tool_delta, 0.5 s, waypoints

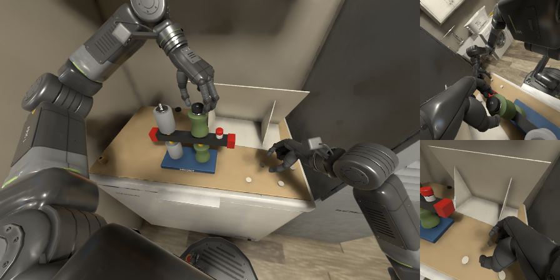R 196 399 268, -50 87 8, 15 0 99, 32, tips 16 15 124, 15 79 125, 6 43 74, -10 40 66, -22 39 59. L -41 222 338, 0 100 0, -85 0 53, 48, tips 16 -16 124, 24 -78 125, 6 -78 125, -10 -41 63, -21 -39 58. Base. Head 23 44. Camera 1358, -2 73 68, 100 2 0

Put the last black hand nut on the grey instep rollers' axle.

R500500500500500500501t501500500i500500500m500500500r500500500l500500500 L496510471500500477500t500500500i500500500m500500500r500501503l500501501 B500500500
